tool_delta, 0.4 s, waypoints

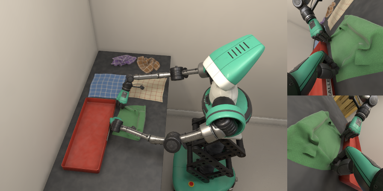R -155 1364 1140, -26 97 3, -21 -3 -98, 0, tips 15 38 125, 19 51 126, 6 44 65, -9 41 58, -21 40 52. L -184 1364 952, -26 97 3, -4 2 -100, 0, tips 11 -42 124, 20 -50 126, 7 -44 65, -10 -41 58, -21 -41 53. Base. Camera 2229, 0 74 68, 100 0 0

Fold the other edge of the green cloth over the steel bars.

R500500496500500500500t505537481i505465479m500500499r499502499l500501499 L500502496500500500500t508465481i504534479m500499498r499498498l500499499 B500500500
